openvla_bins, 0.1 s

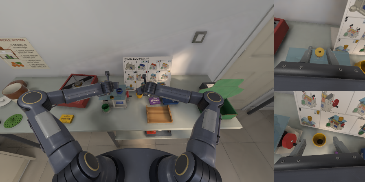R 32 -7 838, -22 3 98, 94 -26 22, 82. L -189 -54 849, -2 -14 99, 100 -2 2, 42. Base. Camera 1558, 0 -64 -77

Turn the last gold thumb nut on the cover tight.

128 128 128 128 128 128 189 128 128 128 115 128 128 97 128 128 128
